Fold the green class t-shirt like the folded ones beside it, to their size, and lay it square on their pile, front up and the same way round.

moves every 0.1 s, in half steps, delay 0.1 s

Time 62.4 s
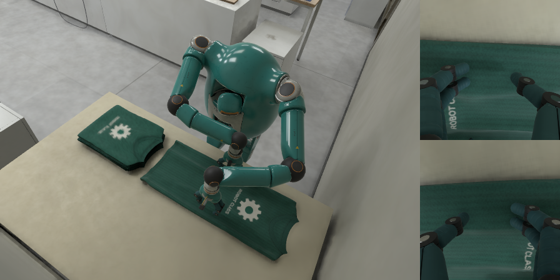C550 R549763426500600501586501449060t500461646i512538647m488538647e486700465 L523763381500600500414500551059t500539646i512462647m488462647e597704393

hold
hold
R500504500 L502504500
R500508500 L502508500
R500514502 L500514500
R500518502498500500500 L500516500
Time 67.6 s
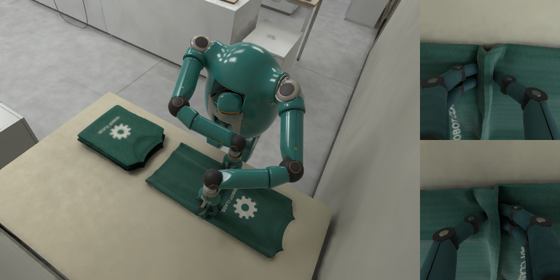C550 R549769426500600499586499449011t500488646i512516647m488517647e486703466 L522769382499600500414499551020t500511646i512476646m488472646e597707394

Rt500501499i500494500m500494500 Lt500494500
Ri500494500m500494500
R498506502i500494499m500493499 Lt500495500
Ri500493499m500493499 Lt500498499m500501500
Rm500498499 Lt500488494i500510498m500510498
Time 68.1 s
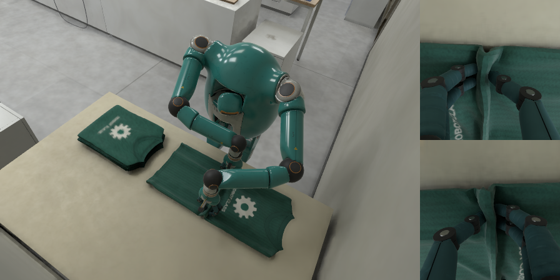C550 R549769426501600499586499449007t500487646i512512647m488512647e486703466 L522769382499600500414499551014t500505646i512476646m488472646e597707394

Rt500502499i500494499 Lt500477486i500520494m500520495
R496508501t500514494i500490496m500489496 L502508500t500471479i500526490m500526491
Rt500525487i500481491m500480491 Lt500475482
Rt500533479i500474486m500473486 L500508500i500523491m500522492
Ri500475486 Lt500475482
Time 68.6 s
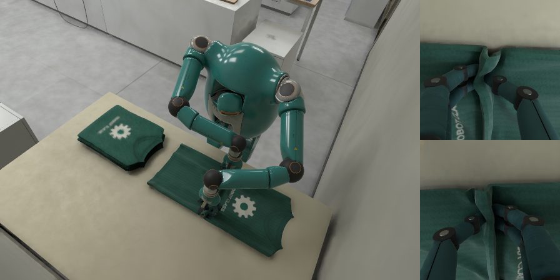C550 R549769426501600499586499449003t500489645i512509647m488510646e486703466 L523769381499600500414500551002t500499643i512480645m488479645e597707394

hold
hold
L500510502
hold
R498508500
L502508500
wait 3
L500510500
hold
hold
R498502500 L502506500
R498498500 L502500500
R498490500 L502492500
